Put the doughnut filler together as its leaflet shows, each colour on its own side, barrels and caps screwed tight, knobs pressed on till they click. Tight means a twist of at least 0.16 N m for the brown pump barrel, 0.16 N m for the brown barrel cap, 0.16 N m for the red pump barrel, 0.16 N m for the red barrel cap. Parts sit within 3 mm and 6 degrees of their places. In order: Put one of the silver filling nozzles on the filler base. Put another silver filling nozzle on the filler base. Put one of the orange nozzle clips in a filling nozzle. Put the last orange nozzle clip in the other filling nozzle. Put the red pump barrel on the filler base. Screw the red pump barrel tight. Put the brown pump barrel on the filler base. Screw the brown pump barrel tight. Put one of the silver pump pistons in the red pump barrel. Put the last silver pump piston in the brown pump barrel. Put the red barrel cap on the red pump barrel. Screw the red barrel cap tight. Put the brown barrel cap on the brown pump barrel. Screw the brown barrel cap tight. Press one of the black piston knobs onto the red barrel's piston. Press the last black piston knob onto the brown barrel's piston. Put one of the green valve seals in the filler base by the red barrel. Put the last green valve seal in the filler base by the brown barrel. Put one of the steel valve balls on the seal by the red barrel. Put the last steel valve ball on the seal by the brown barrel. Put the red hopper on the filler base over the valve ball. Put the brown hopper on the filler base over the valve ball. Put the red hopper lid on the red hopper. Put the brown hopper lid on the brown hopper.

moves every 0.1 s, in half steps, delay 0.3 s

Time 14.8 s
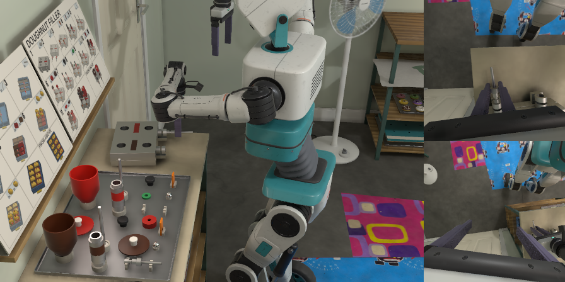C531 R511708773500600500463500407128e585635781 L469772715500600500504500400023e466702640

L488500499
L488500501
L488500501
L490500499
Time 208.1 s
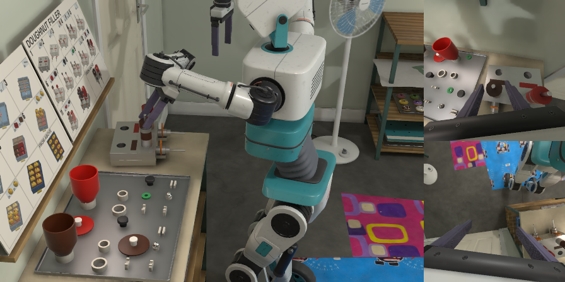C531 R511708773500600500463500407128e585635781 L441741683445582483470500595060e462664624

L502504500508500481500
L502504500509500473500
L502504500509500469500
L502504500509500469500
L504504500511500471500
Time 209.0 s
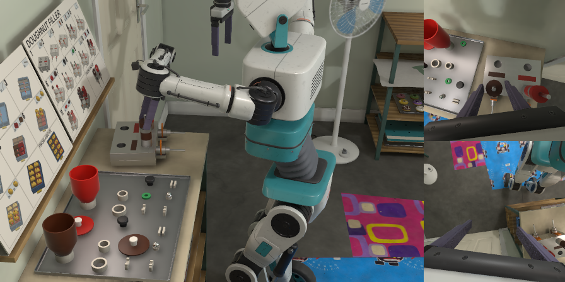C531 R511708773500600500463500407128e585635781 L442743683473596492470500595060e459668614

L504502500508472479500
L502500500505430490500e500498496
L500500500502406498500
L500500500500400500500
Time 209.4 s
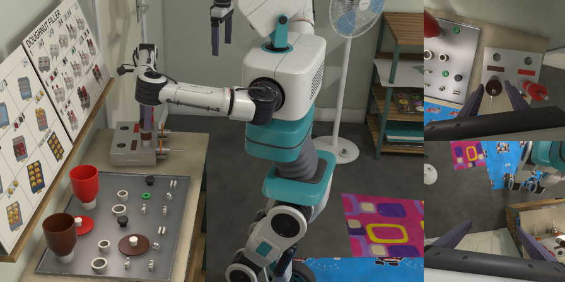C531 R511708773500600500463500407128e585635781 L443743683498600499467500594060e458674610

L500500500500400500500e502488502
L500500500500398500500
L500500500500398500500
L500502500500400500500e502490502
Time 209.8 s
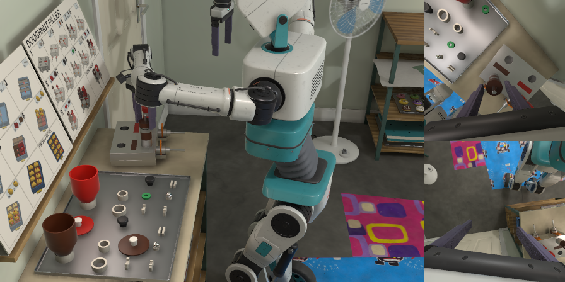C531 R511708773500600500463500407128e585635781 L443743683500600501419500558060e459673609

L500500500500400500500
L500498500500398500500
L500500500500398498500e502490502
L500500500500400498500
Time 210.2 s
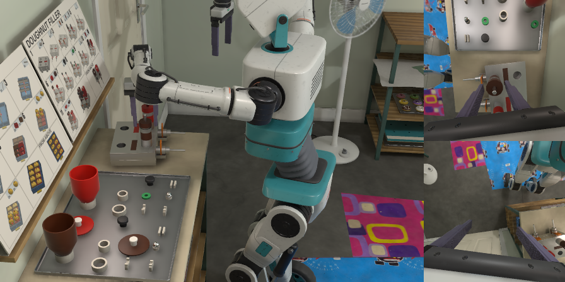C531 R511708773500600500463500407128e585635781 L443743683500600500401500484060e459670610

L500500500500426500500
L500500500500468500500
hold
L500500500500500500460
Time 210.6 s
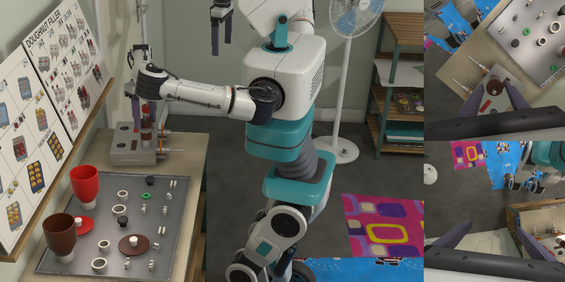C531 R511708773500600500463500407128e585635781 L443743683500600500442500419060e459668610

L500500500500500500460
L500500500500500500460
hold
hold
L500500500500500500460
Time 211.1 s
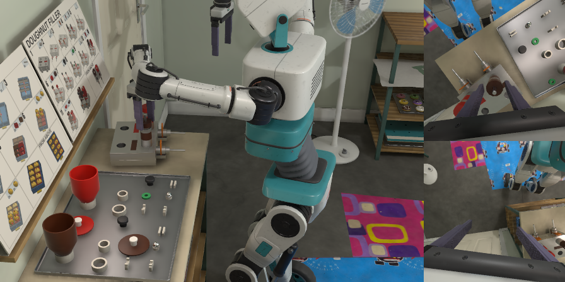C531 R511708773500600500463500407128e585635781 L443743683500600500454500411060e459668610

L500500502500500500490
L500500502500500500490
L500500502500500500490
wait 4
L500500502500546500500
L500500502500590500500e500504498
L500500502500602500500
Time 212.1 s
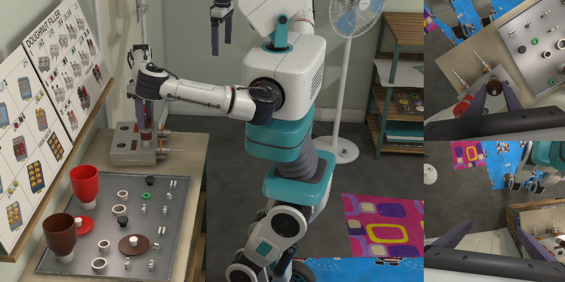C531 R511708773500600500463500407128e585635781 L443743683500600500454500411042e459668610

L500500502500604500500
L500500502500606500500e498508498
L500500502500606500500
L500500502500606500500
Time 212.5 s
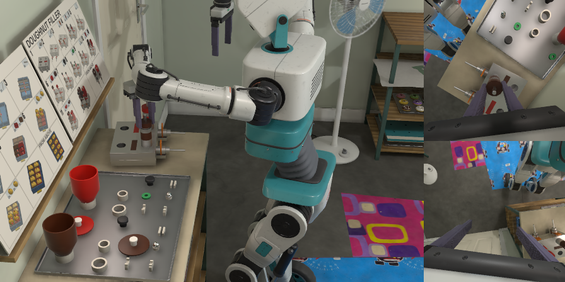C531 R511708773500600500463500407128e585636781 L443743683500600500411500455042e459670610

L500500502500598500514e500504496
L500500502500560500500
L500500502500520500500
hold
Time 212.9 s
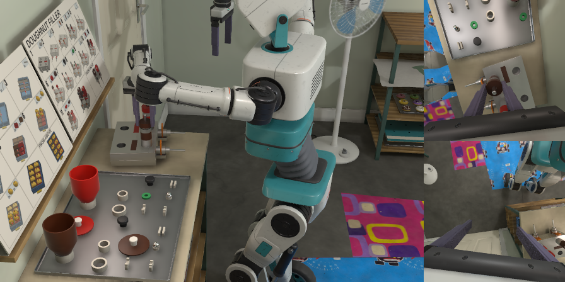C531 R511708773500600500463500407128e585635781 L443743683500600500403500524042e459672610

hold
L500500498500500500500
L500500498500494500500
L500500500500456500500
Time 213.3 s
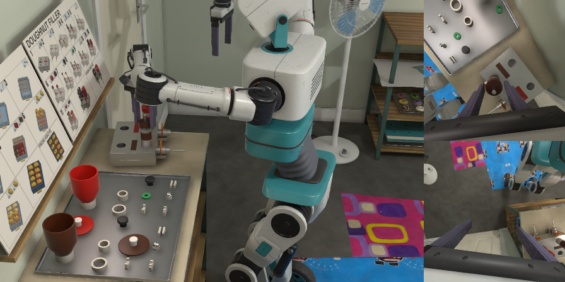C531 R511708773500600500463500407128e585636781 L443743683500600500413500549056e459672610

L500500500500418500500
L500500500500402500500e502490500
L500500500500398500500
L500500500500398500500
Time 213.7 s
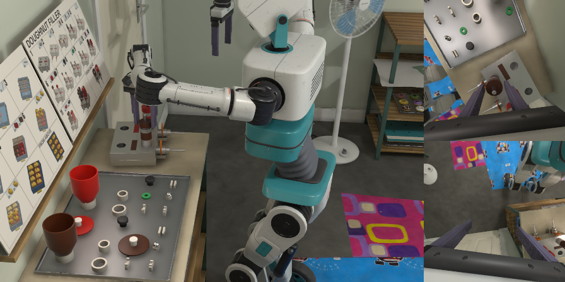C531 R511708773500600500463500407128e585636781 L443743683500600500404500527056e459672610

L500500500500398500500e502488502
L500500500500400500500
L500498500500400500500
L500500500500398498500e502492500
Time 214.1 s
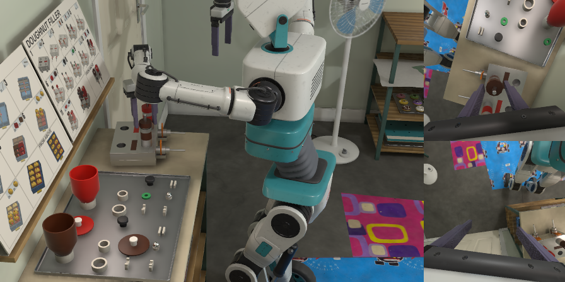C531 R511708773500600500463500407128e585636781 L443743683500600500413500451056e459670610

L500500500502398498500
L500500500500400500500e504486500
L500500500500400500500
L502500502500398500500
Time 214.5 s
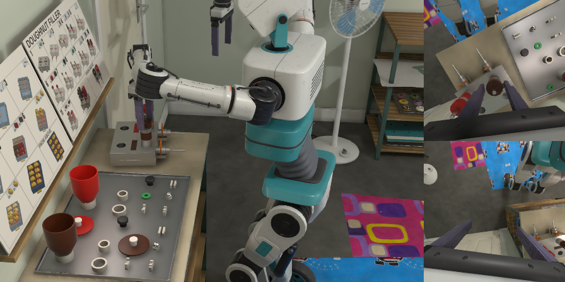C531 R511708773500600500463500407128e585635781 L443743683500600500473500404056e459668610

L500500500500398500500e504486502
L500500500500398500500
L500500500500406500500
L500500500500444500500
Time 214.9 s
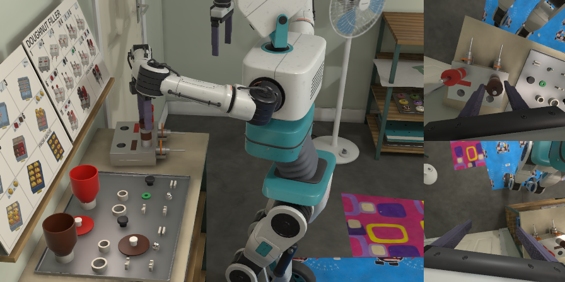C531 R511708773500600500463500407128e585635781 L443743683500600500557500418056e460664611

L500500500500482500500
hold
L500500500500500500460
L500500500500500500460
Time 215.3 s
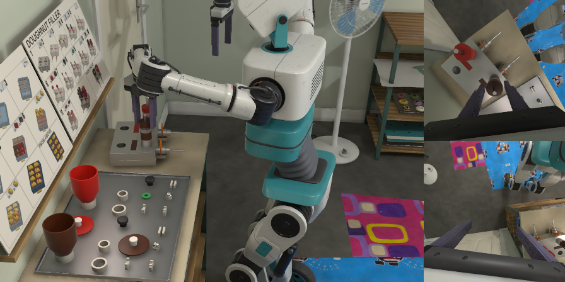C531 R511708773500600500463500407128e585635781 L443743683500600500587500451056e461663611

L500500500500500500460
L500500500502500500460
L500500500502500500490
L500500500500500500490
L500500500500500500490
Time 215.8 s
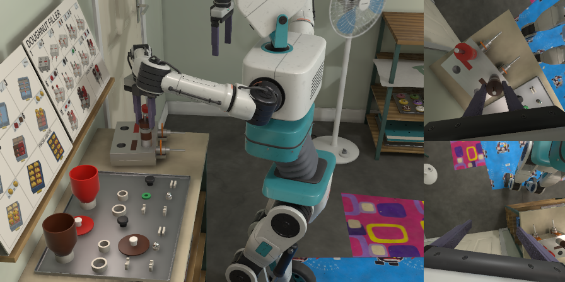C531 R511708773500600500463500407128e585635781 L443743683500600500587500451042e461663611

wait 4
L500500500500544500500e500498500
L500500500500588500500
L500500500500600500500
L500500500500600500500e498510496
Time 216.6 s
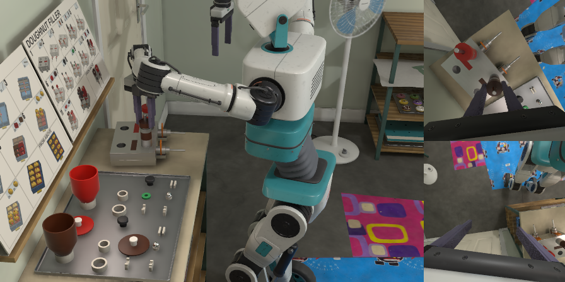C531 R511708773500600500463500407128e585635781 L443743683500600500585500447042e461663611

L500500500500600500500
L498500502500600500500
L498500502500602500500e498508498
L498500502500602500500
